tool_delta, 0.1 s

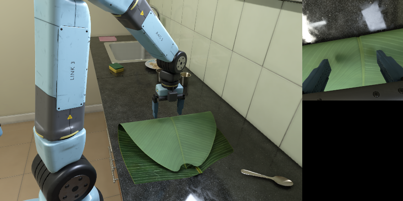R 83 489 723, 1 100 0, 96 -1 27, 94. Camera 1483, 2 52 86, 100 -4 0

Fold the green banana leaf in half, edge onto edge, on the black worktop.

R501500501501500500500
